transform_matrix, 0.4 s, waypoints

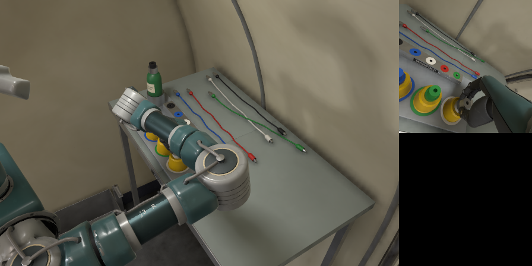R 501 60 76, 2 -1 -100, 94 -33 2, 14, tips 15 36 123, 24 63 125, 6 66 125, -10 43 56, -22 42 51. Base. Camera 75 -530 794, 49 56 -67, 75 -66 0
matrix: 0.333 0.943 0.021 0.501 0.943 -0.333 -0.014 0.060 -0.007 0.024 -1.000 0.076; gripper: 0.014; thumb: 0.015 0.036 0.123; index: 0.024 0.063 0.125; middle: 0.006 0.066 0.125; ring: -0.010 0.043 0.056; little: -0.022 0.042 0.051
base: 0.000 0.000 0.000

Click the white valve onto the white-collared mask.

matrix: 0.334 0.943 0.017 0.498 0.943 -0.333 -0.014 0.060 -0.008 0.021 -1.000 0.052; gripper: 0.000; thumb: 0.018 0.060 0.113; index: 0.022 0.050 0.121; middle: 0.006 0.052 0.120; ring: -0.011 0.043 0.056
